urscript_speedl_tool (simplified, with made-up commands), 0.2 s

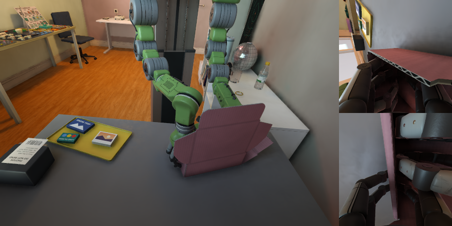R 76 514 423, 2 100 -9, 97 0 25, 3, tips 18 -12 143, 18 7 142, -18 8 143, -18 -11 143. L 78 511 496, -77 61 -15, 60 79 12, 14, tips 18 15 147, 18 -15 146, -18 -12 145, -18 14 147. Base. Camera 541, 3 57 82, 100 -6 0

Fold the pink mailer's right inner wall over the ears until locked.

right: speedl(in_tool([0.000, 0.000, 0.000, 0.00, 0.00, 0.00]), a=5)
right: rq_move(255)
right: set_thumb([0.000, 0.000, 0.000])
right: set_index([0.000, 0.000, 0.000])
right: set_middle([0.000, 0.000, 0.000])
right: set_ring([0.000, 0.000, 0.000])
left: speedl(in_tool([-0.001, 0.008, 0.010, 0.00, 0.00, 0.00]), a=5)
left: rq_move(226)
left: set_thumb([0.000, 0.000, 0.000])
left: set_index([0.000, 0.000, 0.000])
left: set_middle([0.000, -0.005, 0.006])
left: set_ring([0.000, 0.000, 0.000])
set_base([0.000, 0.000, 0.00])
